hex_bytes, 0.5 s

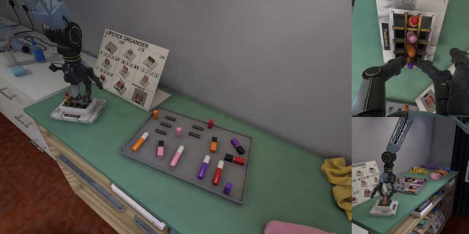R -363 501 685, 0 100 6, 8 -6 100, 14, tips 0 -21 175, 30 95 176, 0 17 178, -30 96 176. Camera 581, 5 65 76, 100 -8 0

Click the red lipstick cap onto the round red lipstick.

800800800800800800D0A8007AE80280091575D8008668048008DD775
